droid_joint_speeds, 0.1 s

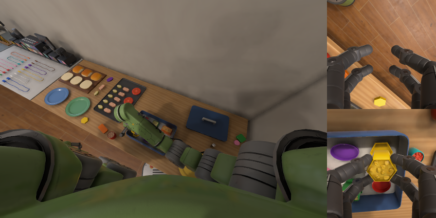R joints -56 12 19 83 125 142 117, 338 192 130, 3 6 -100, 44 89 7, 26, tips 19 -21 146, 18 21 146, -18 21 146, -18 -21 146. L joints 71 -19 47 86 118 150 -20, 195 532 124, 0 0 -100, -39 92 0, 28, tips 19 22 146, 18 -22 146, -18 -22 146, -18 21 146. Torso joints 751. Base. Head 0 60. Camera 98 3 820, 50 0 -87, 0 -100 0

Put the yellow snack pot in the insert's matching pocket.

[0.03, 0.05, -0.33, -0.06, 0.43, -0.62, 0.40, 0.91, 0.000, 0.000, 0.000, 0.000, 0.000, 0.000, 0.000, 0.000, 0.000, 0.000, 0.000, 0.000, 0.00, -0.01, 0.00, 0.01, 0.00, 0.00, 0.00, 0.78, 0.000, 0.000, 0.000, 0.000, 0.000, 0.000, 0.000, 0.000, 0.000, 0.000, 0.000, 0.000, 0.000, 0.000, 0.000, 0.00, 0.00, 0.00]
